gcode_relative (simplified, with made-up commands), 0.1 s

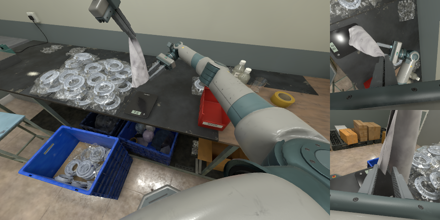R 738 -163 1087, -26 89 -37, 96 28 0, 36. L 736 -109 1319, 23 -48 -85, 58 -63 51, 2. Camera 130 -29 1507, 60 -24 -77, -37 -93 0

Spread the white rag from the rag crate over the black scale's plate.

T1 G91 G1 X0.0 Y0.0 Z0.0 A0.0 B0.0 C0.0 S0.0
T2 G91 G1 X0.0 Y0.0 Z0.0 A0.0 B0.0 C0.0 S0.0
